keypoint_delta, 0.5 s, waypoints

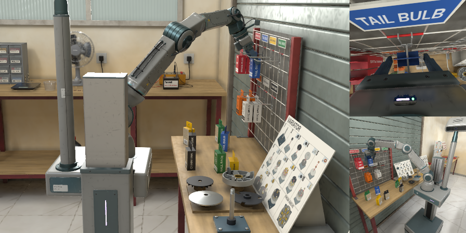R 361 247 2036, 52 86 3, 6 0 -100, 86. Base. Camera 674, 0 24 97, 100 -1 0

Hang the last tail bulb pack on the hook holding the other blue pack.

R450498496 B500500500
